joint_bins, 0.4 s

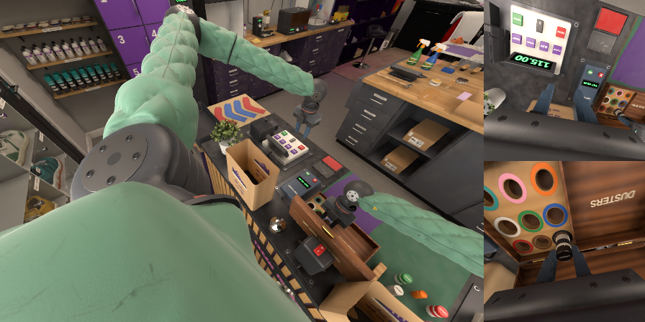R joints 73 19 -107 104 -92 72 86, 532 92 962, -34 2 -94, -3 -100 -1, 29. L joints 105 64 -124 109 89 -68 44, 703 430 1133, 0 0 -100, 0 -100 0, 40. Torso joints 939. Base. Head 55 50. Camera 110 69 1693, 36 52 -77, 82 -57 -1

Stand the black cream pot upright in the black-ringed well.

126 127 127 126 126 127 127 61 128 128 128 128 128 128 128 92 128 128 128 128 128 128
